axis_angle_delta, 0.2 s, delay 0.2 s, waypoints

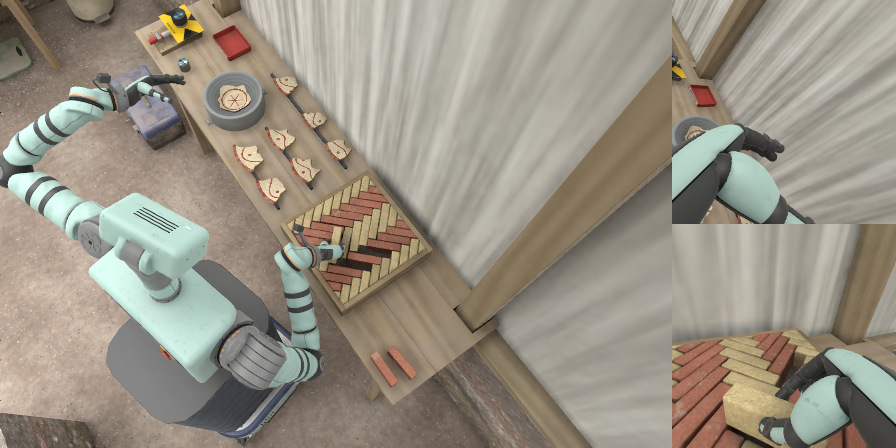R 442 -120 920, 53 32 -78, 50 -87 -1, 11, tips 13 23 104, 13 55 105, 6 37 53. L 377 334 1322, 56 -82 -10, -74 -55 38, 81, tips 13 10 103, 18 -89 104, 3 -89 105. Base. Camera 20 -487 2343, 30 26 -92, 65 -76 0

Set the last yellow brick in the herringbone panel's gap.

right position: 0.2 -0.5 -0.2; rotation: 0.86 0.50 0.00 7.7; gripper: 0.0; thumb: 0.1 0.8 -0.2; index: 0.2 -0.8 -0.2; middle: 0.0 0.0 0.0
left position: 0.0 -0.1 0.0; rotation: -0.30 -0.78 0.55 0.2
base: 0.0 0.0 0.0
